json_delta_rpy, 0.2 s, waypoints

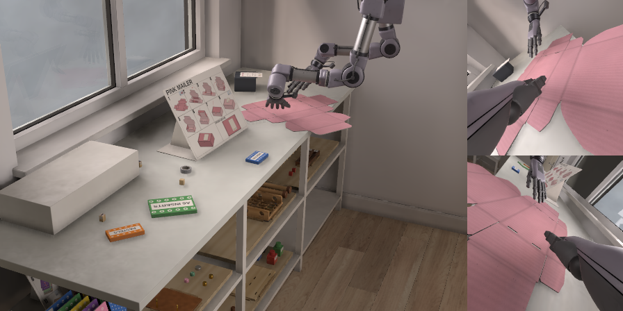R 310 -206 801, 0 0 -100, 75 66 0, 27, tips 56 104 74, 30 140 101, 5 153 102, -20 141 102, -44 120 88. L 405 188 800, 0 0 -100, -10 100 0, 30, tips 56 -103 74, 30 -143 97, 5 -153 102, -20 -145 98, -45 -123 84. Base. Camera 126 2822 1793, 17 -90 -41, -98 -18 1

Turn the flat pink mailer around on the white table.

{"right": {"position": {"x": -23.8, "y": -8.6, "z": -9.0}, "rotation": {"roll": 0.0, "pitch": 0.0, "yaw": -7.0}, "thumb": {"thumb_x": 0.0, "thumb_y": -0.2, "thumb_z": 0.3}, "index": {"index_x": 0.1, "index_y": 3.6, "index_z": -4.6}, "middle": {"middle_x": 0.0, "middle_y": 0.1, "middle_z": -0.2}, "ring": {"ring_x": -0.2, "ring_y": 2.4, "ring_z": -4.5}, "little": {"little_x": -0.6, "little_y": 1.4, "little_z": -2.1}}, "left": {"position": {"x": 26.3, "y": 0.9, "z": -11.0}, "rotation": {"roll": 0.0, "pitch": 0.0, "yaw": -5.5}, "thumb": {"thumb_x": 0.1, "thumb_y": 0.0, "thumb_z": 0.0}, "index": {"index_x": -0.4, "index_y": 0.6, "index_z": 0.5}, "middle": {"middle_x": 0.0, "middle_y": 0.8, "middle_z": 0.3}, "ring": {"ring_x": 0.6, "ring_y": 0.5, "ring_z": 0.4}, "little": {"little_x": 0.2, "little_y": -0.3, "little_z": 0.0}}, "base": {"forward": 0.0, "left": 0.2, "turn_left": 0.0}}
